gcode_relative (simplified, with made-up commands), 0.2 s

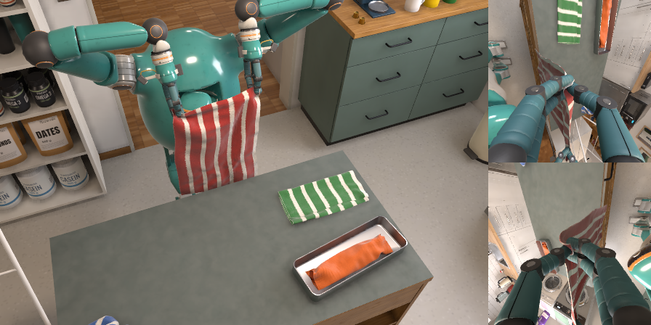R 301 -104 1235, 48 4 -87, -87 1 -48, 0, tips 0 -4 144, 12 3 147, -12 2 146. L 294 146 1244, 49 -6 -87, 87 -2 49, 0, tips 0 3 145, 12 -2 147, -12 -4 147. Base. Camera 1264 -240 2101, -62 22 -76, 34 94 -1

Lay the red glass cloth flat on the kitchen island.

T1 G91 G1 X11.9 Y-0.5 Z-2.2 A0.0 B0.9 C-0.2 S0.4
T2 G91 G1 X11.2 Y-0.7 Z-2.0 A0.1 B0.9 C0.0 S0.0
